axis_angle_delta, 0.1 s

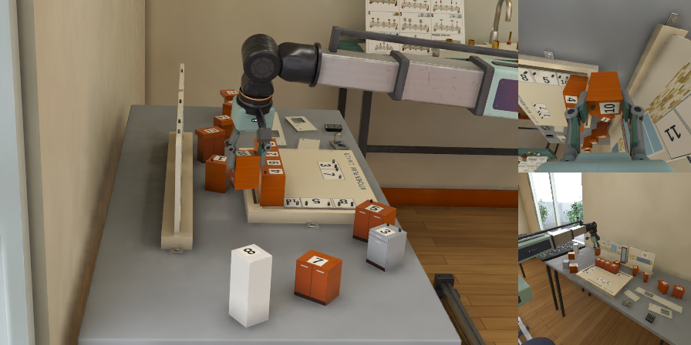R 792 -14 125, 6 -25 -97, 98 22 1, 49. Camera 896 1551 717, -8 -93 -37, -100 6 5

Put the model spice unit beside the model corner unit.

position: -1.5 -1.0 2.4; rotation: 0.01 0.04 -1.00 13.0; gripper: 3.9
